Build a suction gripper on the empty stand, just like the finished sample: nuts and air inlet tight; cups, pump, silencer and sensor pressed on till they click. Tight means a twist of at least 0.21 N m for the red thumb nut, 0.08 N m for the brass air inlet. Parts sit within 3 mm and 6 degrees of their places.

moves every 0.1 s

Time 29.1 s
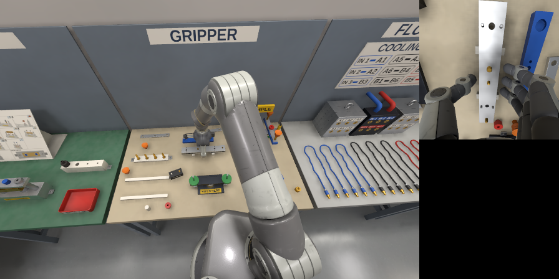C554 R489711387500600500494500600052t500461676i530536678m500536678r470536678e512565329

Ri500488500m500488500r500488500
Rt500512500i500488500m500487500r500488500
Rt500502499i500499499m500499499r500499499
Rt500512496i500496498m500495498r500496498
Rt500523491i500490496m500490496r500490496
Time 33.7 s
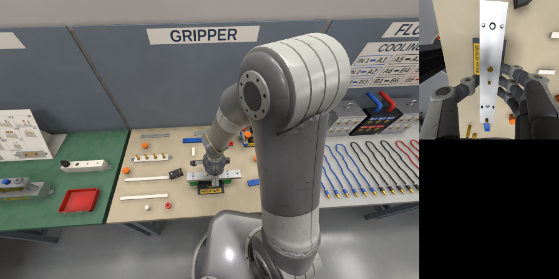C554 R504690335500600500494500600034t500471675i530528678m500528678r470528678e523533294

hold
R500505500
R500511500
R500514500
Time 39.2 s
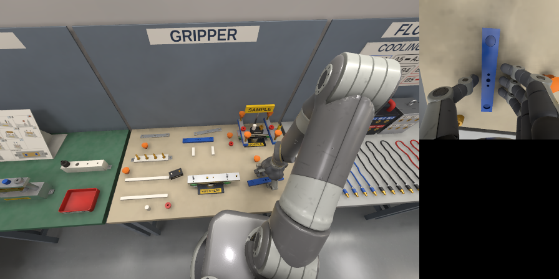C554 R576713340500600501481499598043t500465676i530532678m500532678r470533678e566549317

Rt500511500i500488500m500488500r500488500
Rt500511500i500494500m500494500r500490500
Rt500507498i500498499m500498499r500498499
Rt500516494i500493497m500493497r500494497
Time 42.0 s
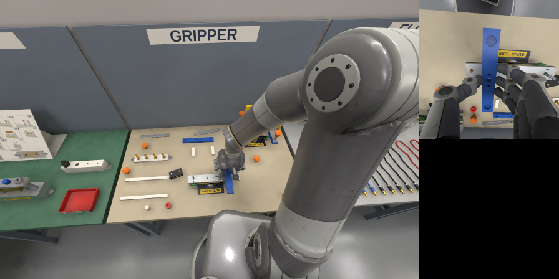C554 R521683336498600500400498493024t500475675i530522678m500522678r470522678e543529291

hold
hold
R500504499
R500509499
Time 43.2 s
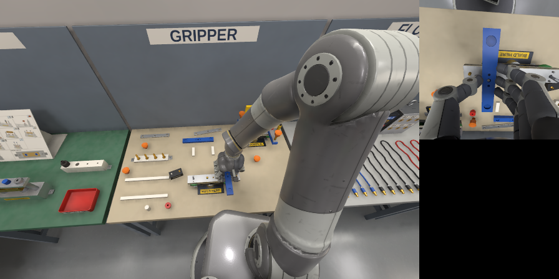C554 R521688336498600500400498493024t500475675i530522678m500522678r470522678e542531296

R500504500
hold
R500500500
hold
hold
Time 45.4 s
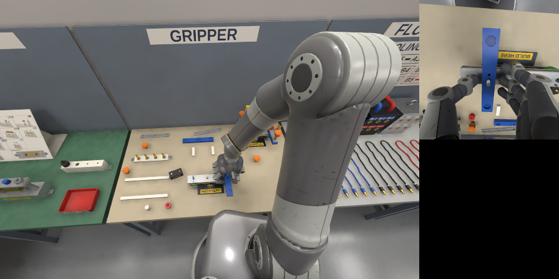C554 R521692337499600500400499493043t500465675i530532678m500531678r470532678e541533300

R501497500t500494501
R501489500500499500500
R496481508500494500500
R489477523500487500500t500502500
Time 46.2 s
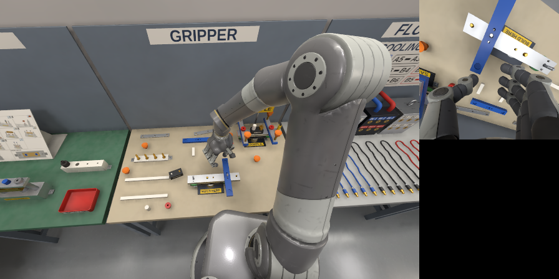C554 R509682360499600499414499450044t500465676i530532678m500532678r470532678e543536304

R473502554500468499500
R473504553501467500500
R473507553501466500500
R475510553501466500500
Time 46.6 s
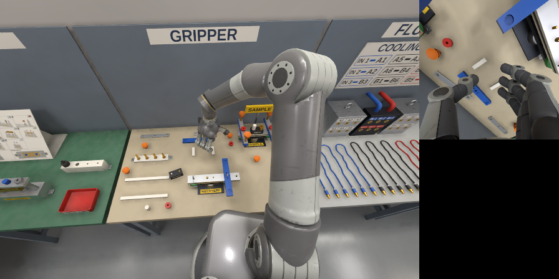C554 R497685384500600499450499414043t500465676i530532678m500532678r470532678e543549322

R474515551501468500500
R475520549502470500500
R478528543502472501500
R483536535501476501500
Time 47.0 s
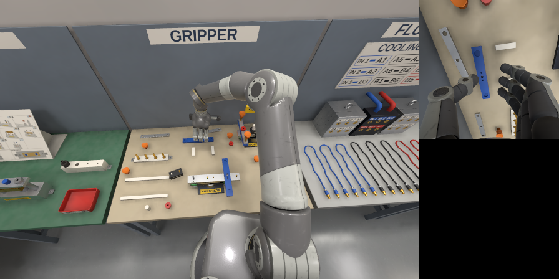C554 R489693402500600499488499401043t500465676i530532678m500532678r470532678e538569337

R489537523501482500500
R495530510502489500500
R498518502502495501500
R500507500
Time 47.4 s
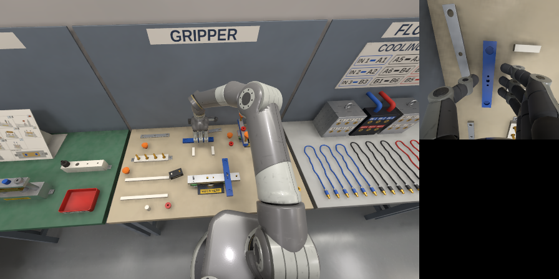C554 R485706408500600499507499400043t500465676i530532678m500532678r470532678e535582343

hold
hold
hold
R500505499t500502500i500498500m500499500r500498500
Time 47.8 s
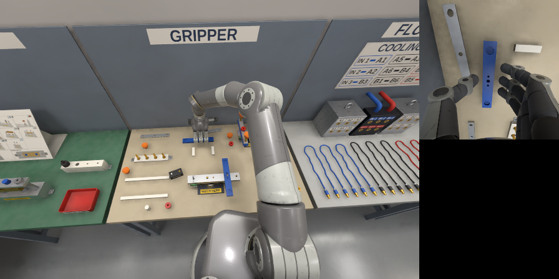C554 R485706408500600500507500400043t500465676i530532678m500532678r470532678e535582343

R500510500t500508498i500496499m500496499r500495499
R500513500t500504499i500498499m500498499r500498499
R500512500t500501500i500499500m500499500r500499500
R501511499t500498501i500501501m500501501r500501501
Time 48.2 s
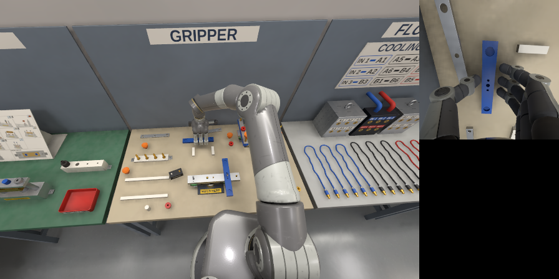C554 R485712408500600500507500400037t500469675i530530678m500530677r470530678e535585345

R501509500
hold
R500501500
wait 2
Rt500508500i500491500m500491500r500491500
Rt500512500i500487500m500488500r500487500
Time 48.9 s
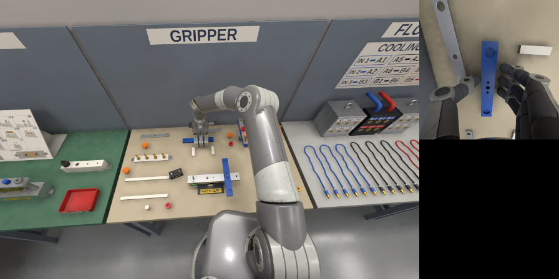C554 R485713408500600500507500400036t500469676i530529678m500529678r470529679e534586345

Rt500512500i500487500m500488500
Rt500506497i500498498m500498498r500498498
Rt500515493i500495496m500495496r500495496
Rt500523489i500491495m500491495r500490495
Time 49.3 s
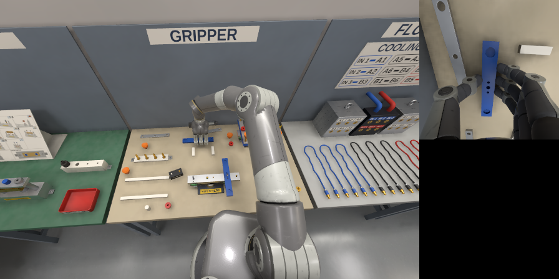C554 R485713408500600500507500400026t500474676i530523678m500523678r470523678e534586345

R500498499
R500491499t500522491i500487496m500487496r500487496
R500481500500502500500
R500471498500506500500
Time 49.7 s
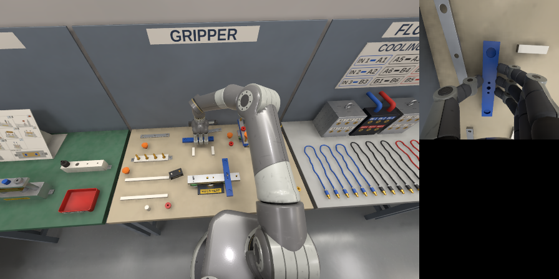C554 R485711408500600500506500400024t500476675i530523677m500523677r470523678e535584344

R499462491500511500500
R499456483500516500500
R498456472500521500500
R497461461499526500500
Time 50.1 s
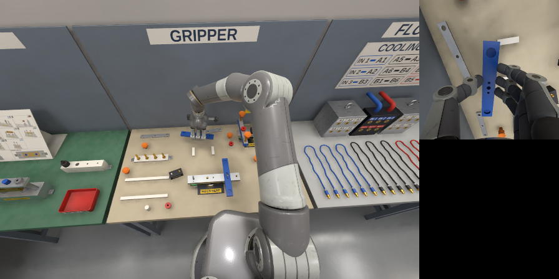C554 R485695403500600501486501401024t500476675i530523677m500523677r470523678e536568336

R495468452499528500500
R495475448499530500500
R495481445499531500500
R496486444499531500500
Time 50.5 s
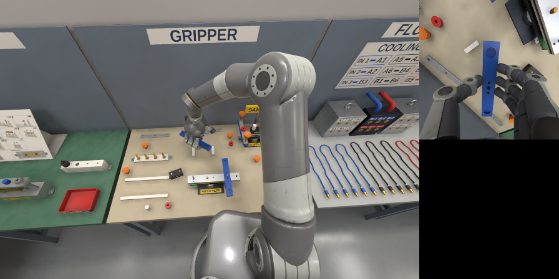C554 R483681379500600501440500420024t500476675i530523677m500523677r470523678e534549321

R496489443499531500500
R495492442499531501500
R495494442499530501500
R496496443499528500500
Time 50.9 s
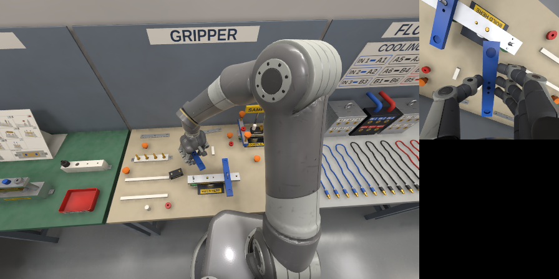C554 R481677353499600501410499456024t500476675i530523677m500523677r470523678e531537305

R496499445499525500500
R496502449499522500500
R497505460499518500500
R498510475499511500500
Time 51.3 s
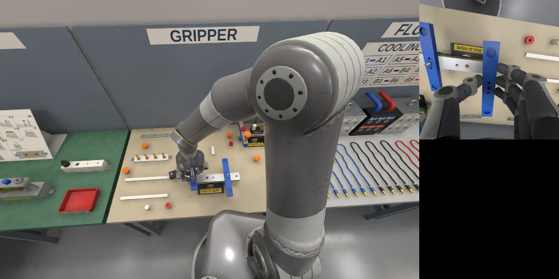C554 R479678332499600501401499488024t500476675i530523677m500523677r470523678e527531293

R499512488499506500500
R500510496
R500505499
R500501500
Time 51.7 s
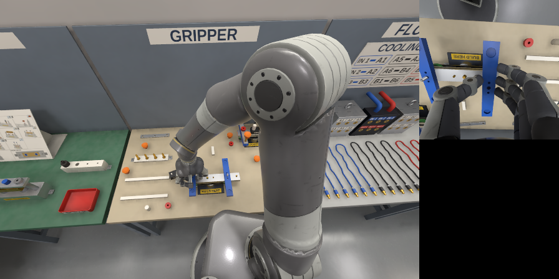C554 R479683328499600500400499494024t500476675i530523677m500523677r470523678e525532295

hold
hold
R501500500
R502502500501499500500
R502505500
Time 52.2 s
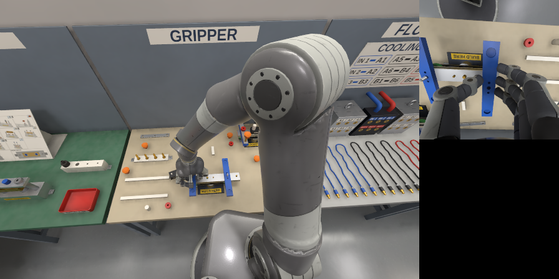C554 R479683329499600500400499494024t500476675i530523677m500523677r470523678e524533295

R500507500
R500505500
hold
hold
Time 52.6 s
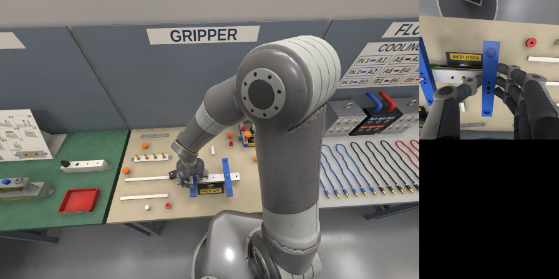C554 R479686329499600501400499493024t500476675i530523677m500523677r470523678e523534296

R500502500
R500506500
R500508500
R500507500
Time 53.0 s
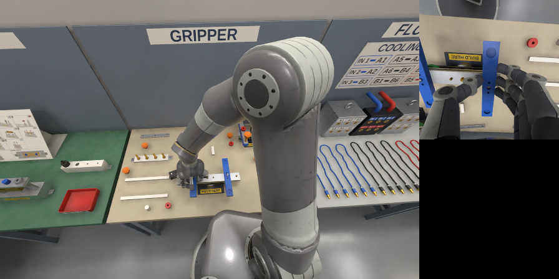C554 R479688329499600501400499493024t500476675i530523677m500523677r470523678e522535298

R500504500
hold
hold
R501502500
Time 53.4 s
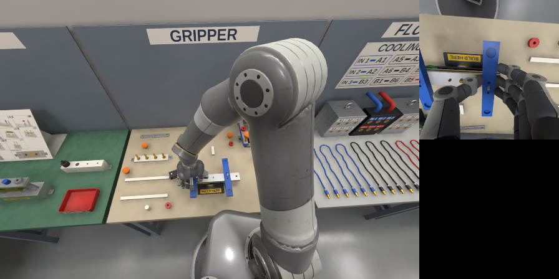C554 R479689329499600501400499493024t500476675i530523677m500523677r470523678e521535299

R501505500
R500507500
R500507499
R500504500
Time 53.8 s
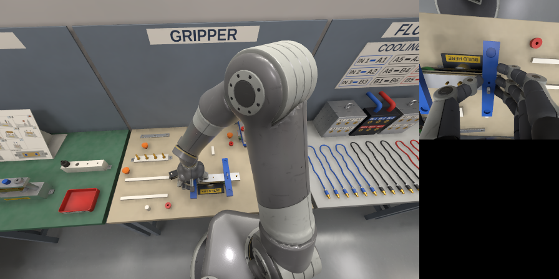C554 R479692329499600501400499493024t500476675i530523677m500523677r470523678e520537301

R500501500
hold
hold
R501500500t500511496i500494498m500494498r500493498
Rt500501500i500499500m500499500r500499500
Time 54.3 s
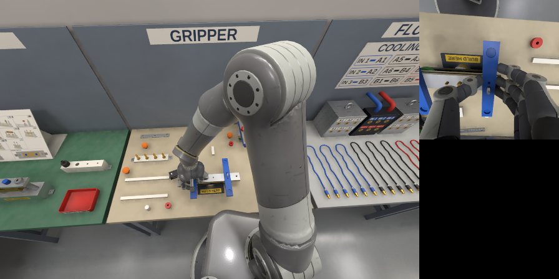C554 R479692329499600501400499493024t500476675i530523677m500523677r470523678e520537301

Rt500498500i500501500m500501500r500501500
Rt500497500i500503500m500503500r500503500
R500501500t500497500i500504500m500504500r500504500
Rt500494500i500506500m500506500r500507500
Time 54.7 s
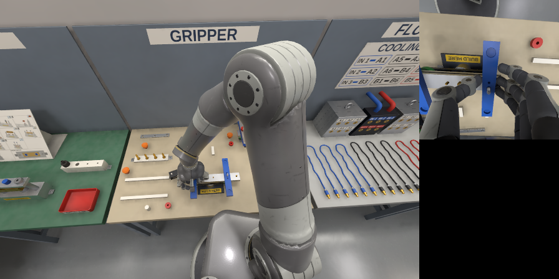C554 R479692329499600501400499493031t500473675i530527678m500527678r470526678e519537301

Rt500492501r500507500
Rt500491501i500504500m500504500r500507500
Rt500492501m500503500r500505500
Rt500493501r500501500
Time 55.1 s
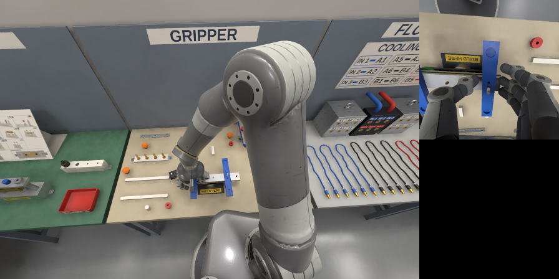C554 R479692329499600501400500493043t500466675i530532678m500532678r470534678e519537301

R501496500r500499500
R501487500t500496501r500498500
R500480500t500501500
R500477499t500503500
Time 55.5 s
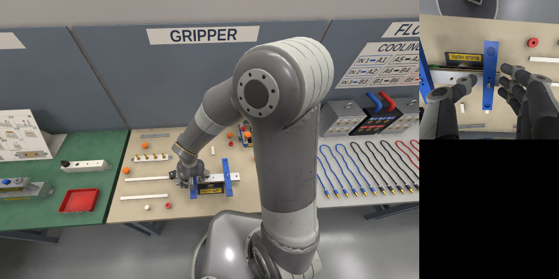C554 R479687329499600501400499493047t500462676i530532678m500532678r470532678e522534298

R500481500t500504500
R500491500
hold
hold
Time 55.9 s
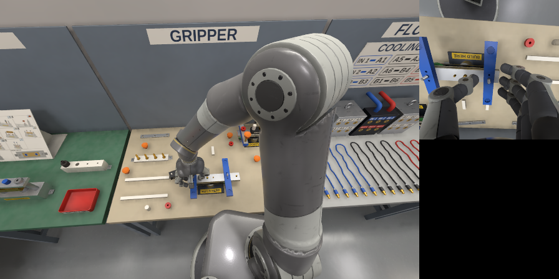C554 R479683329499600501400499493043t500466676i530532678m500532678r470532678e525532294

hold
Rt500497501i500505502m500503501r500505502
Rt500483505i500523504m500517505r500523504
Rt500462505i500556500m500536505r500556499
Rt500448500i500571487m500544501r500571487
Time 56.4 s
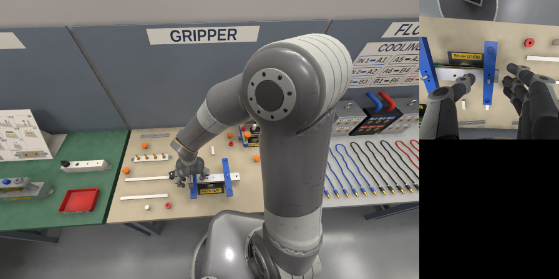C554 R479683329499600501400499493062t500457679i530546681m500543681r470546681e525532294

Rt500460497i500560480m500541496r500561480
Ri500534483m500525495r500540479
Rt500486495i500518489r500520486
Rt500492497i500509493r500510492
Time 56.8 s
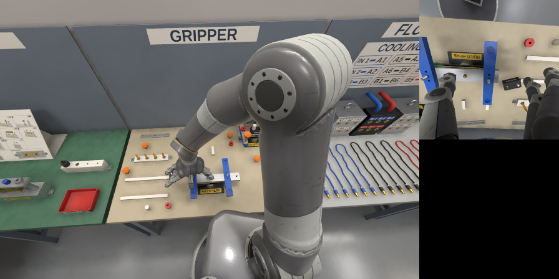C554 R479683329499600501400499493152t500412678i530617663m500589679r470621660e525532294

Rt500495498i500507494
R500496500t500507499m500493500
R500490500t500512500m500489500
R495486505500504500500m500489499
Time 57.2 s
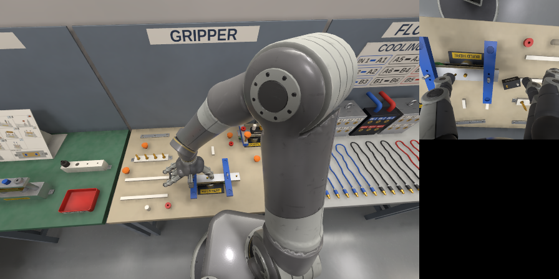C554 R479681329499600501400499493145t500415677i530619662m500583679r470625656e526531293

R486485514499511500500t500509499m500490499
R475489524499519500500t500508499m500490499
R468495532500526500500t500507499m500488500e479512514
R464500535500530500500t500507500m500488500e473516517
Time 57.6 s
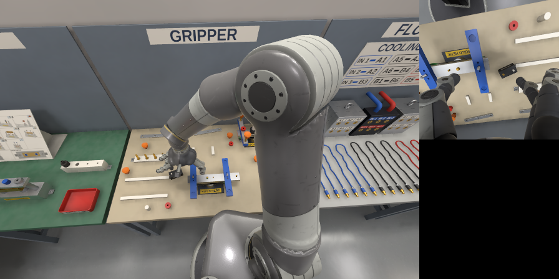C554 R471676336499600500401499514124t500424676i530619662m500571678r470625656e521534296

R463501535500532500500t500507500m500487500
R464503536500533500500t500508500m500488500
R464504536501534500500t500508500m500488500
R464506535501534500500t500509500m500488500
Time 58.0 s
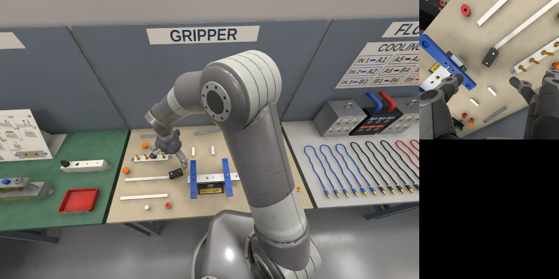C554 R453677354501600500424501565098t500432676i530619662m500554678r470625656e508543304

R463509535501534501500t500509500m500488500
R464513535501533501500t500510500m500488500
R466518534501532501500t500510500m500488500
R471524528501528501500t500510500m500488500
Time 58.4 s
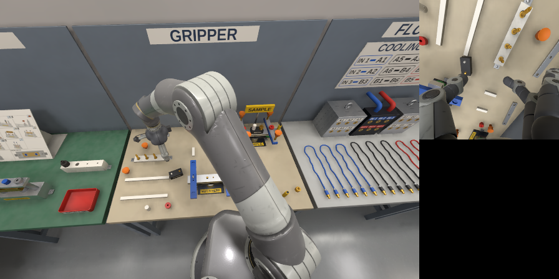C554 R438682369501600499467501594074t500443676i530619662m500540678r470625656e494557312

R478530522501523501500t500509500m500488500
R487529514501516501500t500511500m500488500
R494524506501509501500t500512500m500495500
R499514502501504501500t500512500m500495500
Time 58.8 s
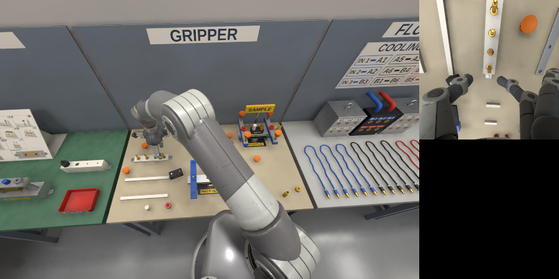C554 R431693376501600499491501600052t500453676i530619662m500527678r470625656e487570316

R501506500t500512500m500496500
R501501500t500513500
Rt500513500m500498500
Rt500504499m500494499r500499501
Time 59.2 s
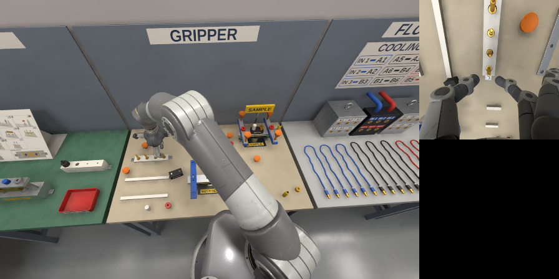C554 R431696376500600500493500600031t500469676i530619662m500523678r470625656e486570317

Rt500512496i500502498m500480493r500495505
R501504500t500504499i500505495m500496499r500499501
R501510500t500513496i500503498m500488495r500497503
R500514500t500499502i500506494m500512504r500502498
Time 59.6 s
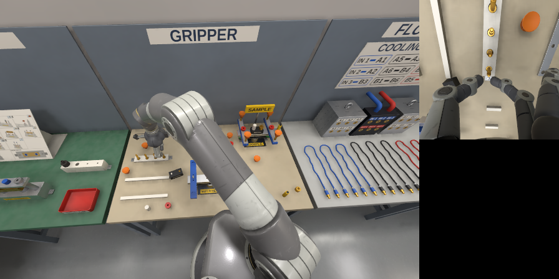C554 R431698376500600500493500600012t500477674i530619662m500512675r470623659e486572317

R500514500i500505496r500502498
R500514500i500504496
R500514500t500498501
R501513500
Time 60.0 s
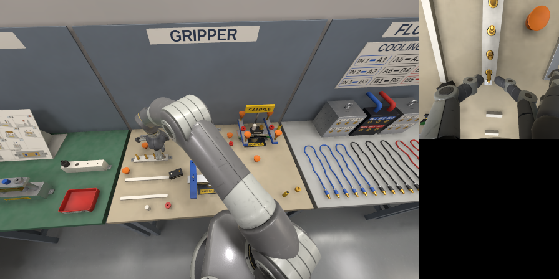C554 R431704376500600500493500600024t500475676i530624657m500522678r470624657e484575319

R500511500
R500507500
hold
hold
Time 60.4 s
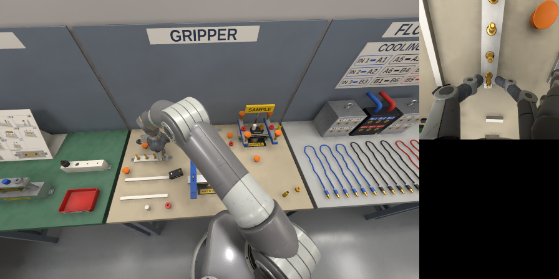C554 R431708376500600500493500600024t500475676i530625657m500523678r470625657e484577319

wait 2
Rt500505500m500495500
hold
Rt500505500m500494500
Rt500505500m500494500
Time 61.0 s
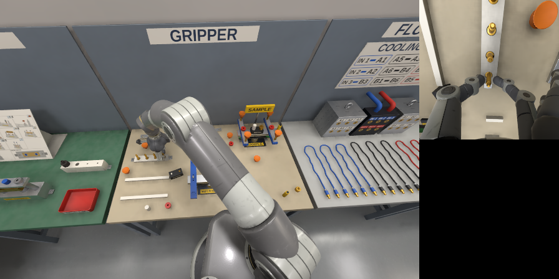C554 R431708376500600500493500600017t500479676i530625657m500519678r470625657e484577319

Rt500505500m500494500
Rt500505500m500494500
Rt500501500m500498500
Rt500503499i500499501m500495498r500499501
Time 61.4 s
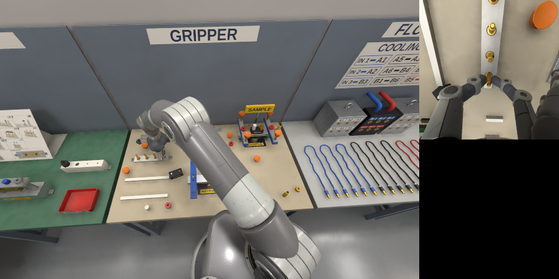C554 R431708376500600500493500600008t500482676i530625657m500514679r470625657e484577319

Rt500506497i500494505m500490495r500493506
Ri500493506
R500499500t500507497i500492506m500490496r500492506
R500494500i500492506r500492506
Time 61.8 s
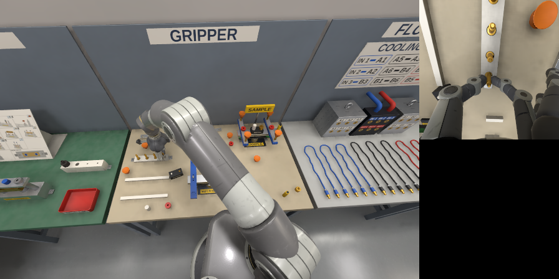C554 R431707376500600500493500600006t500483676i530617663m500513678r470616664e484577319

R501487500500501500500t500506498i500492506r500492506
R501480499500504500500i500492505r500492505
R503473499500508499500i500492505r500492505
R507466496500515497500i500492505r500492505
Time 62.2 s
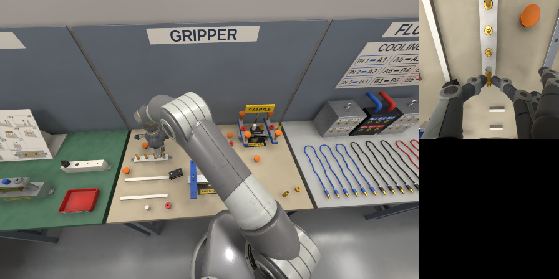C554 R432697376501600500503500600006t500483676i530607669m500513678r470607670e485572317

R514462493500522496500i500492505r500492505
R526461488499529496500i500492504r500492504
R537465484498535495500i500492504
R544473481497538494500
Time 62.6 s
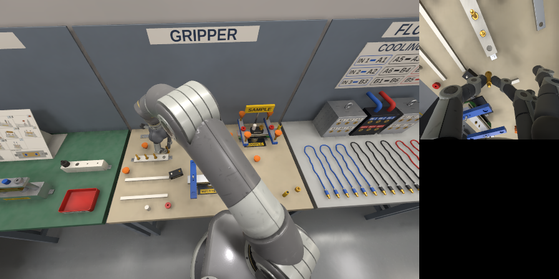C554 R445682370506600497548500588006t500483676i530598675m500513678r470598675e488559308

R548481479496539494500i500496502r500496501
R551489478495539495500
R553494478494538496500
R550498479494533497500
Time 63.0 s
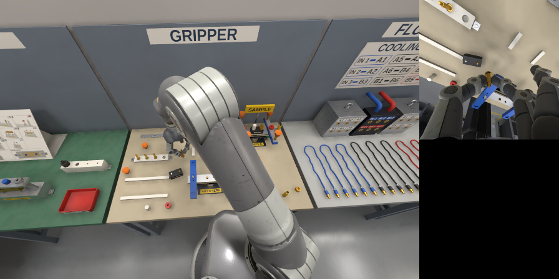C554 R467677360507599486588501548006t500483676i530595676m500513678r470594676e495548302

R543503482495528498500
R529509487497519498500
R516513494498511498500
R506512497
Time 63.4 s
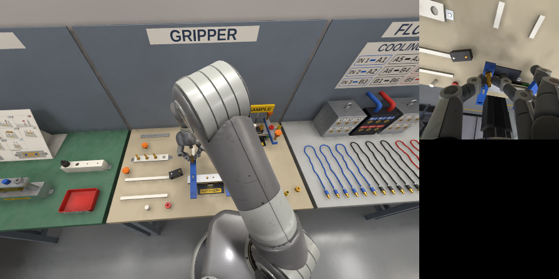C554 R477680356505598481597500525006t500483676i530595676m500513678r470594676e499546301

R502508499
R500503500
R500501500
hold
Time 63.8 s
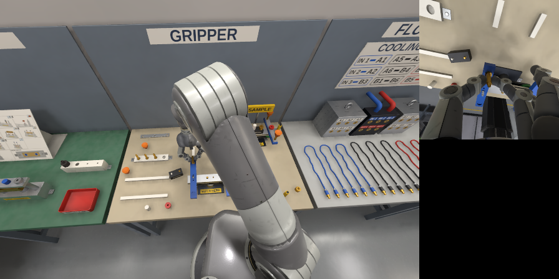C554 R477683355505598480597500524006t500483676i530595676m500513678r470594676e499547302

hold
R500503499
R500507499
R500506501
